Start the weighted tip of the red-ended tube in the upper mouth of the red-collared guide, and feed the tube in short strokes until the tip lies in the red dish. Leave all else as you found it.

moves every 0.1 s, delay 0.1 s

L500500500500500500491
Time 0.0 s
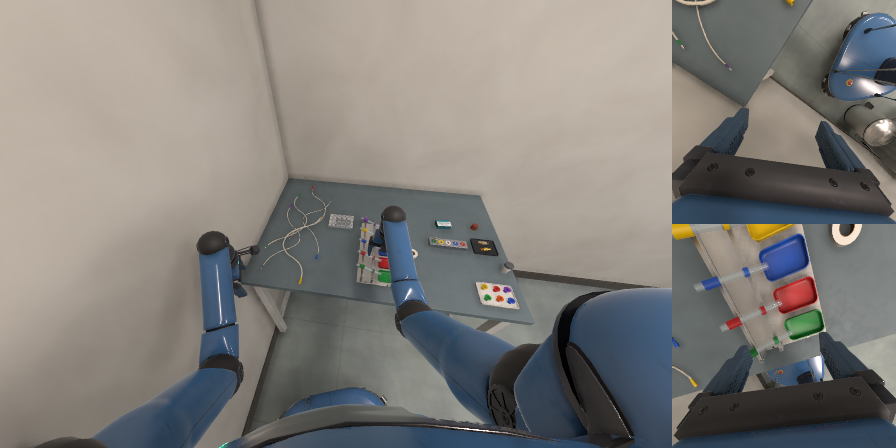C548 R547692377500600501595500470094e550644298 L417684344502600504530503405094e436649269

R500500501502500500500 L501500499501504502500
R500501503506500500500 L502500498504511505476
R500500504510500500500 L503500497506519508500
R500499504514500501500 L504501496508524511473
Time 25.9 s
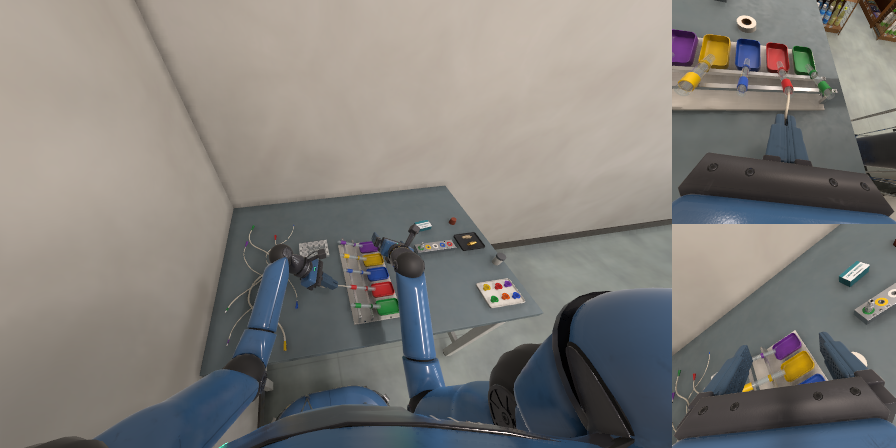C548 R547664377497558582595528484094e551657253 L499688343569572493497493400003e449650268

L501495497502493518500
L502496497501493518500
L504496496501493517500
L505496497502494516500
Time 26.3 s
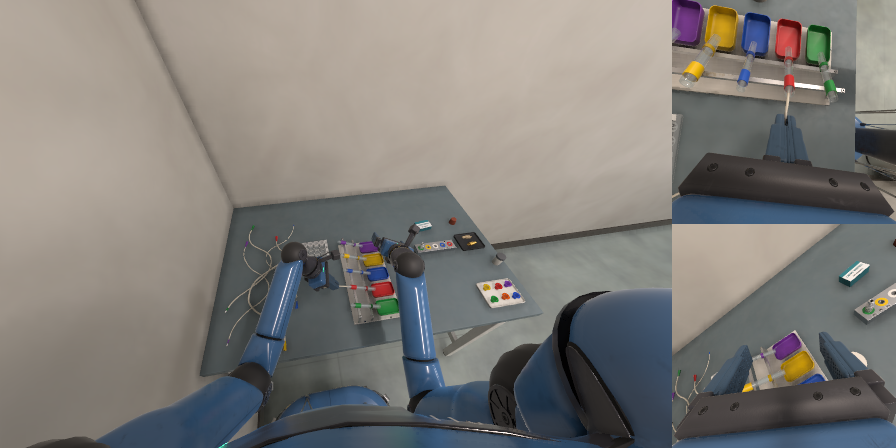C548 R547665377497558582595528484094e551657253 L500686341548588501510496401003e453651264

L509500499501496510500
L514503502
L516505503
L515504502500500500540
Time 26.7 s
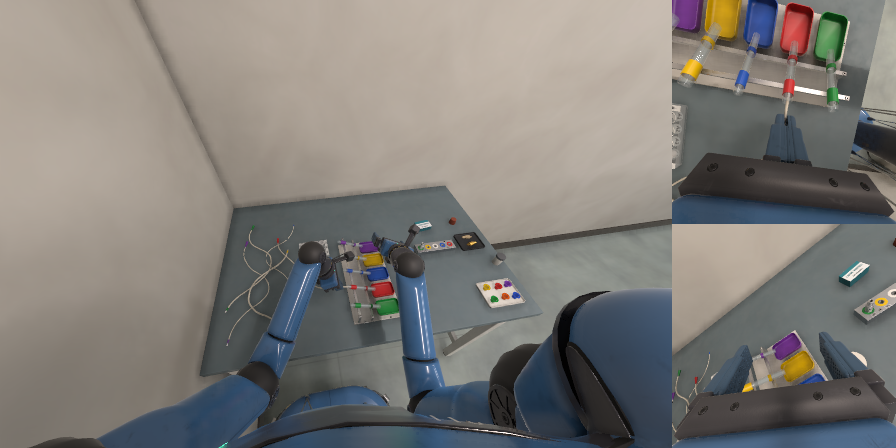C548 R547664377497558582595528484094e551657254 L504686341534594505516500401003e457651265

L509502501500500500540
L504500500500500500540
L502501500500500500537
hold
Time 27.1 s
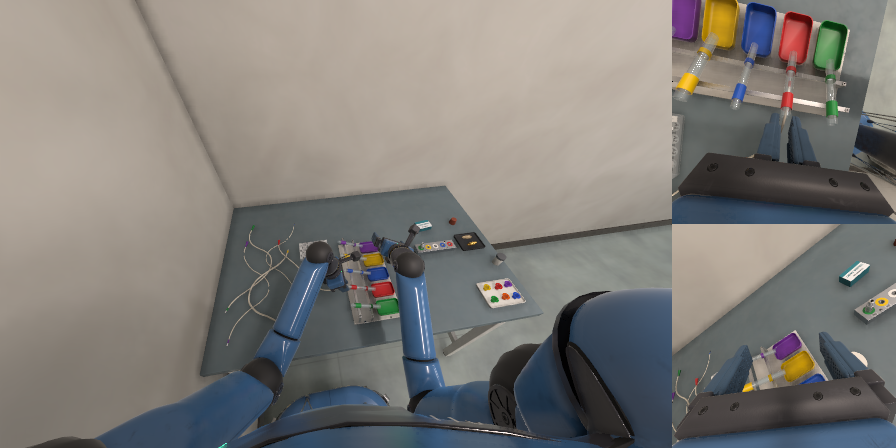C548 R547664377497558582595528484094e551657253 L508687341533594505516499401022e459650267

hold
L500499500
hold
hold
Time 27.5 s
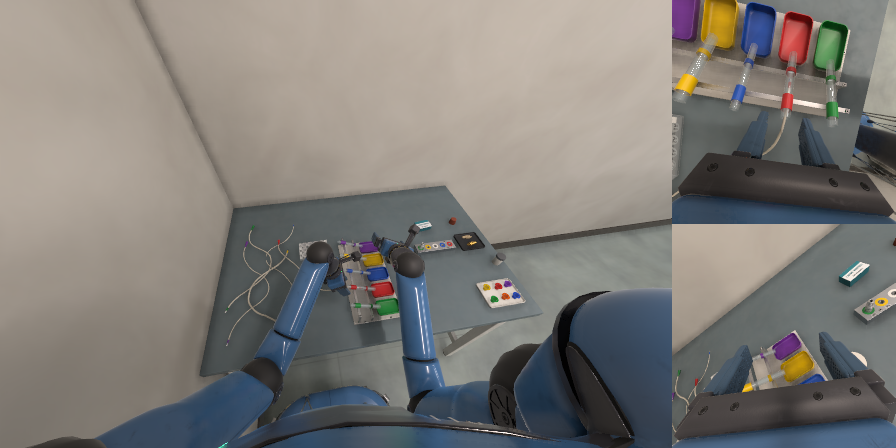C548 R547665377497558582595528484094e551657253 L508687341533594505516500401044e459650266

hold
hold
hold
hold
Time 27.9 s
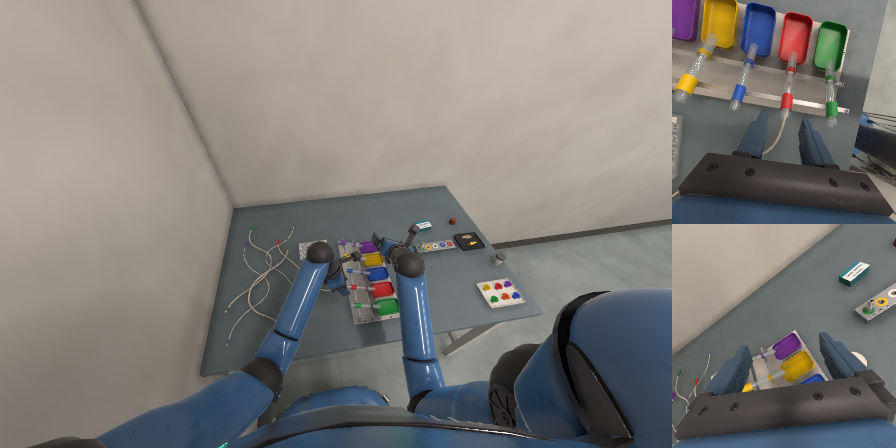C548 R547665377497558582595528484094e551657253 L508687341533594505516500401044e459650267

hold
hold
hold
hold
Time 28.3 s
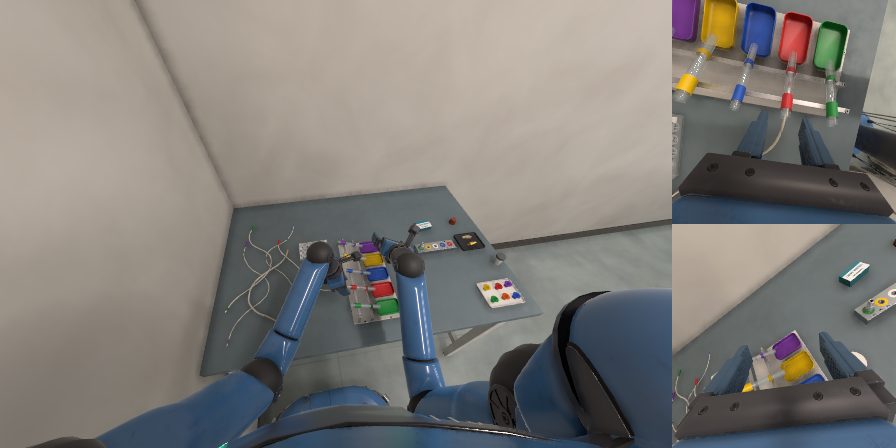C548 R547665377497558582595528484094e551657253 L508687341533594505516500401044e459650266

hold
L496502500500502493500
L492504500501503486500
L490504500501503484500
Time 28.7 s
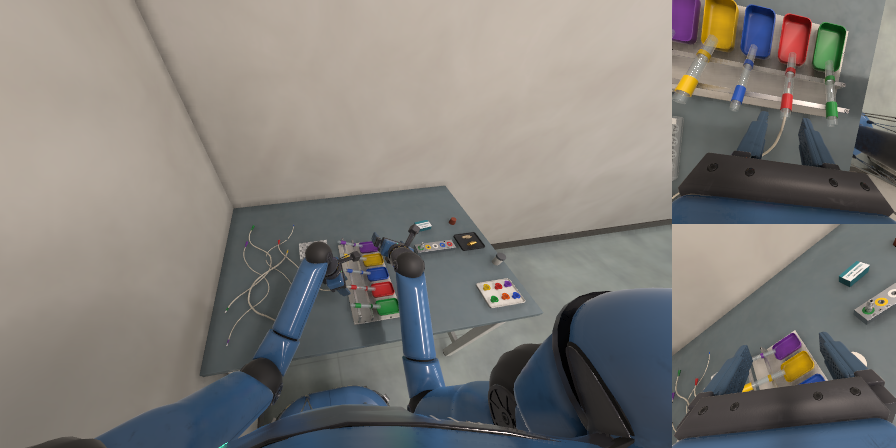C548 R547665377497558582595528484094e551657253 L508687341537593505515499401044e457650266

L491503500500504484500
L492504500500504484500
L493504500501503484500
L494503500501503484500
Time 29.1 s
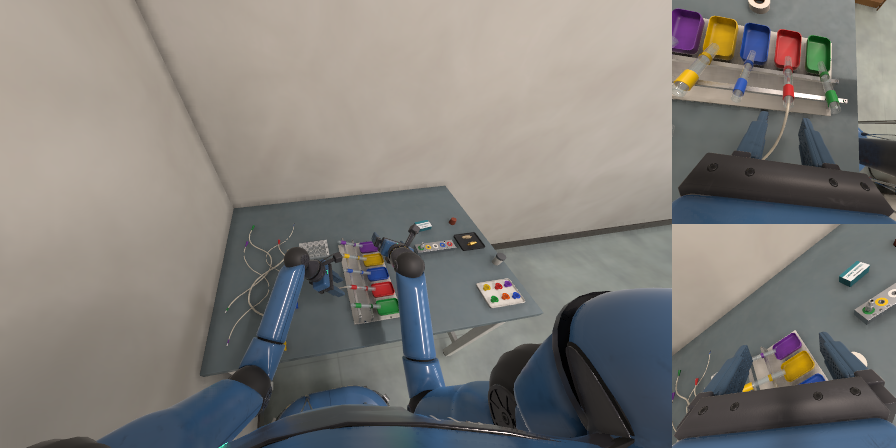C548 R547664377497558582595528484094e551657253 L504689342559581503509497400044e452652263

L494503500500503484489
L494503500500503484500
L495502500501504485478
L496502500501504485500
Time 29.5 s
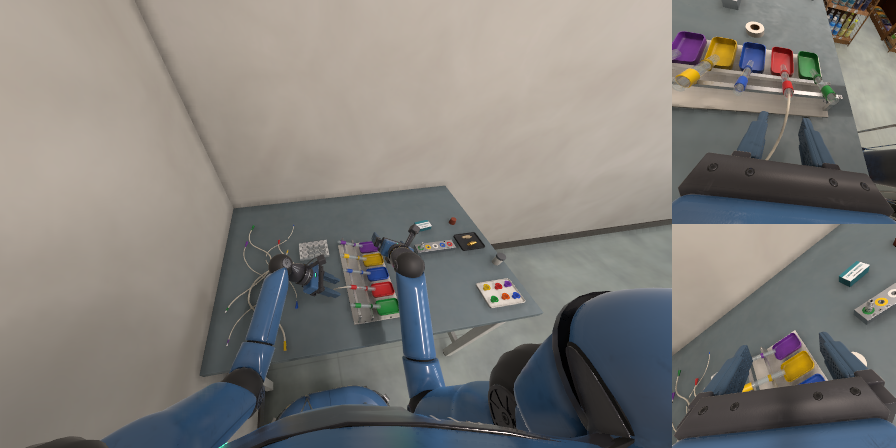C548 R547665377497558582595528484094e551657253 L501691342577564500503496400044e448652262

L496502500500503485500
L497501500500501491500
hold
hold
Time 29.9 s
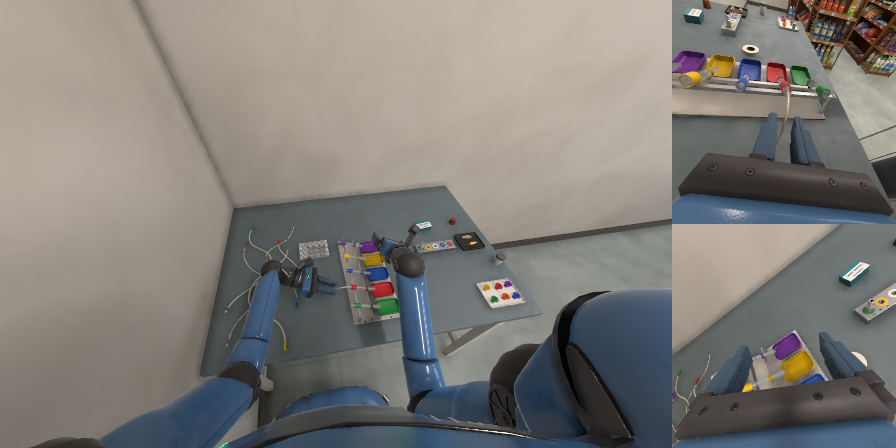C548 R547665377497558582595528484094e551657253 L500692342588548497498496400022e446652264

L500499500500500500478
hold
L500500500
hold
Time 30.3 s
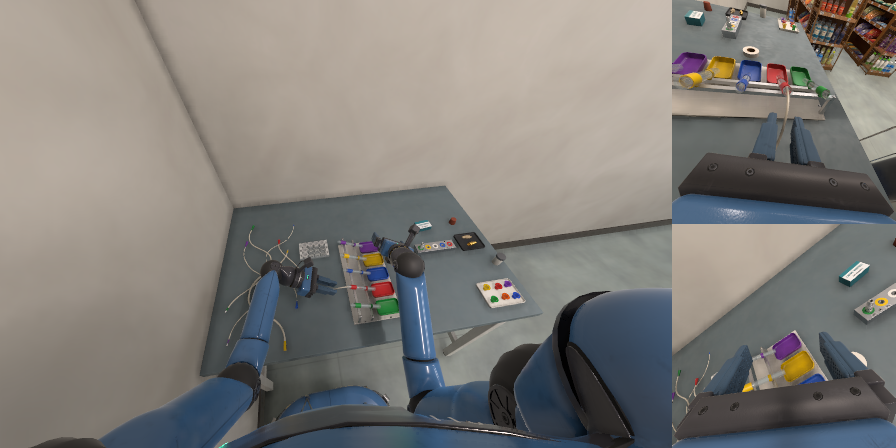C548 R547664377497558582595528484094e551657253 L499691342588547497498497400022e446652264

hold
hold
L500499500500500501500
L500498499500499508500
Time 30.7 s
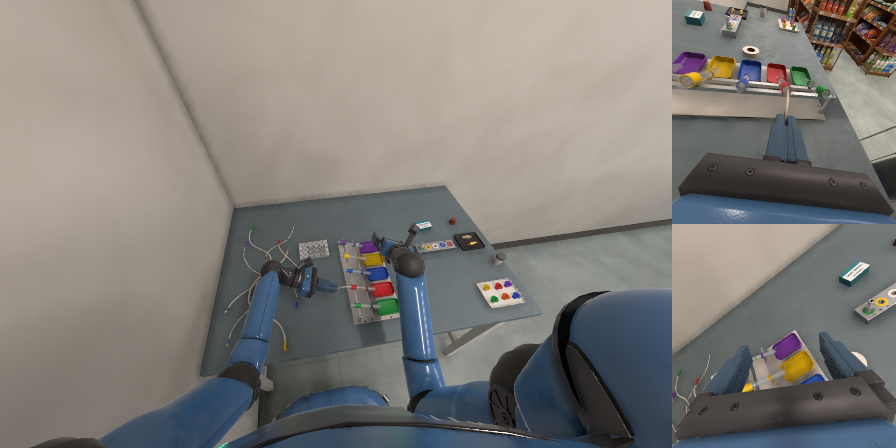C548 R547665377497558582595528484094e551657253 L500691342588547497498497400003e446652264

L499496499500497514500
L499494498499496517500
L500493498499496517500
L500493498500496517500
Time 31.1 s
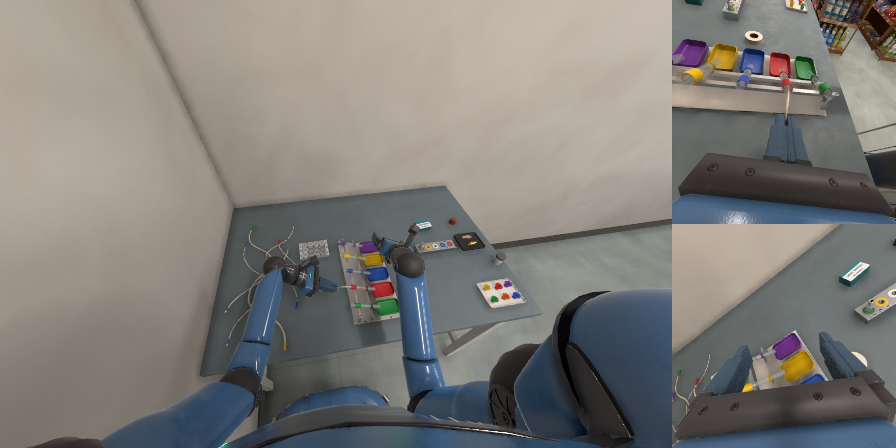C548 R547665377497558582595528484094e551657253 L499690341578562500503496400003e447653261

L501494498500496517500
L502494499500496517500
L503493499500496518500
L504493499499495518500
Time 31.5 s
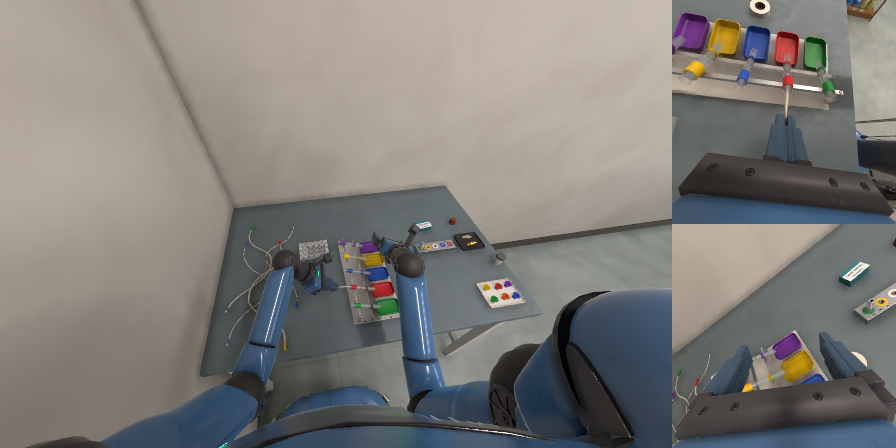C548 R547665377497558582595528484094e551657253 L500687341559581504510498401003e450653261

L505495499499496516500
L509499501500498509500
L514502502
L516504502
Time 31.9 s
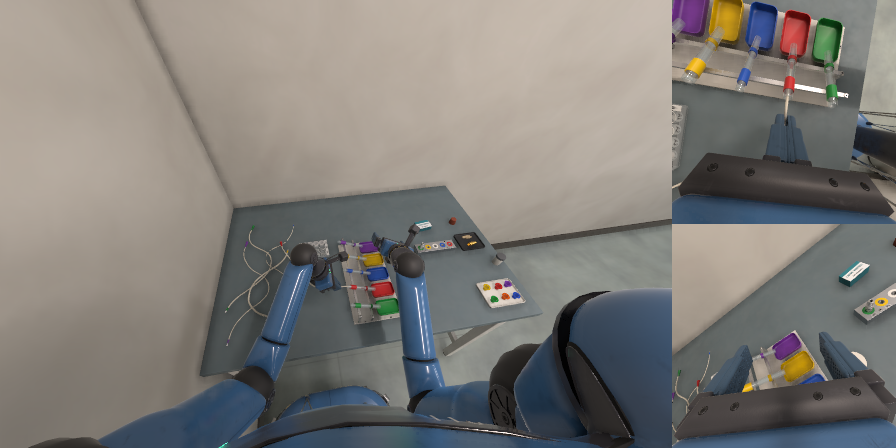C548 R547665377497558582595528484094e551657253 L502685341540592506516500401003e455651263

L515505502500500500540
L509503502500500500540
L504500501500500500540
L502499500500500500540
